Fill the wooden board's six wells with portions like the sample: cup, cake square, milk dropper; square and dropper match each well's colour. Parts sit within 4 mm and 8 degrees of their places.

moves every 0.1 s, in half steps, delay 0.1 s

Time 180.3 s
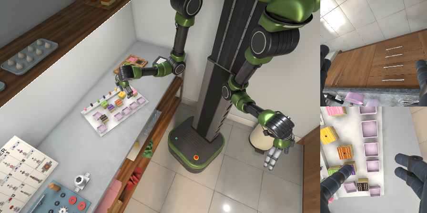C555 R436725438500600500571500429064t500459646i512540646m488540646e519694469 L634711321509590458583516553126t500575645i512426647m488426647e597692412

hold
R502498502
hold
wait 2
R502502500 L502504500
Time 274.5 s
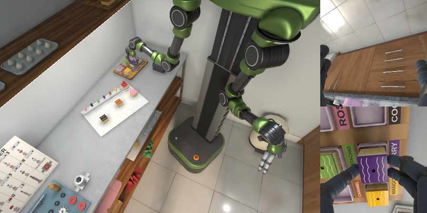C555 R431760555500600500586500449039t500471645i512527646m488527647e511707490 L634726321509590458583516553126t500575645i512426647m488426647e597707412

R502512500
R502510500
R502510500
R502510500
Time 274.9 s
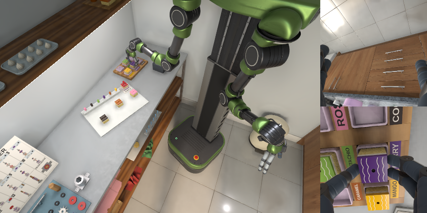C555 R431763555500600500586500449039t500472645i512527646m488527647e511707490 L634726321509590458583516553126t500575645i512426647m488426647e597707412

R502512498
R502510498i500499501
Rt500501500i500499500m500499500
R500502500t500499500i500501500m500501500
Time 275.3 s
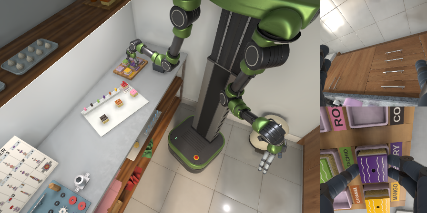C555 R431765555500600500586500449039t500472645i512528646m488527647e511707490 L634726321509590458583516553126t500575645i512426647m488426647e597707412

Rt500498500i500502499m500502500
Rt500496500i500504500m500504500
Rt500495500i500505500m500505500
Rt500495500m500505500
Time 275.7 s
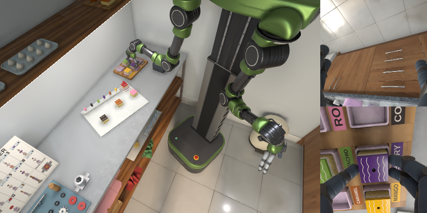C555 R430765555500600500586500449044t500469645i512530646m488530647e511706490 L634726321509590458583516553126t500575645i512426647m488426647e597707412

Ri500503500
hold
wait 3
R502476498
R501454492500498500500t500499500i500502500m500502500
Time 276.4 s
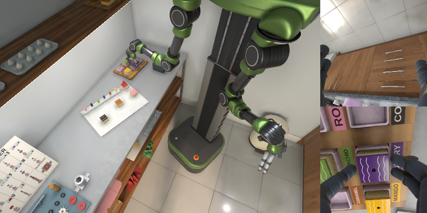C555 R430765555500600500586500449052t500465645i512533646m488534647e511706490 L634726321509590458583516553126t500575645i512426647m488426647e597707412

R496432467500492500500
R490428435500486500500
R485436406500476500500
R483452387500466500500
